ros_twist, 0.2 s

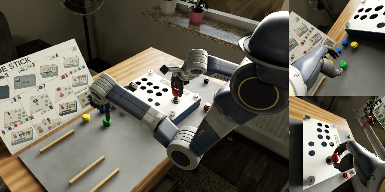R 403 -50 110, 0 0 -100, 79 -62 0, 23, tips 8 29 124, 25 68 125, 6 66 125, -10 41 57, -21 41 52. L 545 215 76, 1 0 -100, -88 47 -1, 45, tips 15 -17 124, 24 -77 125, 7 -77 125, -10 -40 66, -22 -39 59. Base. Camera -35 630 715, 53 -58 -62, -73 -68 2

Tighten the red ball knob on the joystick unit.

right_twist: {linear: {x: -0.002, y: 0.000, z: 0.000}, angular: {x: 0.01, y: -0.02, z: -0.03}}
right_gripper: {position: 0.006}
right_thumb: {thumb_x: 0.004, thumb_y: -0.004, thumb_z: 0.005}
right_index: {index_x: 0.000, index_y: 0.007, index_z: -0.001}
right_middle: {middle_x: 0.000, middle_y: 0.000, middle_z: 0.000}
right_ring: {ring_x: -0.005, ring_y: 0.004, ring_z: -0.005}
right_little: {little_x: -0.002, little_y: 0.006, little_z: -0.005}
left_twist: {linear: {x: 0.000, y: 0.000, z: 0.000}, angular: {x: 0.00, y: 0.00, z: 0.00}}
left_gripper: {position: 0.045}
left_thumb: {thumb_x: 0.000, thumb_y: 0.000, thumb_z: 0.000}
left_index: {index_x: 0.000, index_y: 0.000, index_z: 0.000}
left_middle: {middle_x: 0.000, middle_y: 0.000, middle_z: 0.000}
left_ring: {ring_x: 0.000, ring_y: 0.000, ring_z: 0.000}
left_little: {little_x: 0.000, little_y: 0.000, little_z: 0.000}
cmd_vel: {linear: {x: 0.000, y: 0.000}, angular: {z: 0.00}}
